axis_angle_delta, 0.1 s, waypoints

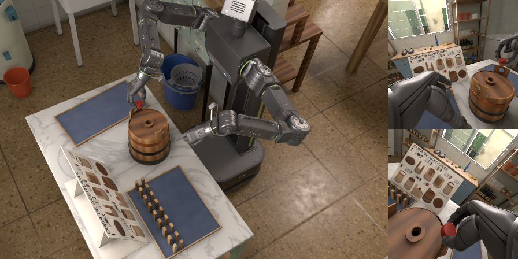R 577 53 279, 0 15 -99, 100 1 0, 22, tips 13 18 104, 20 53 105, 6 52 106, -8 35 48, -18 35 44. L 482 300 291, 1 -54 -84, -100 -2 0, 61, tips 13 11 103, 13 -89 104, 5 -36 63, -9 -34 55, -18 -33 50. Base. Camera 1010 1063 1637, -34 -47 -82, -85 52 6

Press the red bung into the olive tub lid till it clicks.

right position: -1.3 5.8 -2.7; rotation: -0.86 -0.47 0.21 0.8; gripper: 0.8; thumb: 0.2 2.5 -0.7; index: -0.1 -1.1 -0.4; middle: -0.2 -1.3 -0.6; ring: 0.0 0.0 0.1; little: 0.0 0.0 0.0
left position: 0.0 -0.1 0.0; rotation: 0.84 -0.55 -0.03 0.1; gripper: 6.0; thumb: 0.0 0.0 0.0; index: 0.0 0.1 0.0; middle: 0.0 0.0 0.0; ring: 0.0 0.0 0.0; little: 0.1 -0.1 -0.1
base: 0.0 0.0 0.0
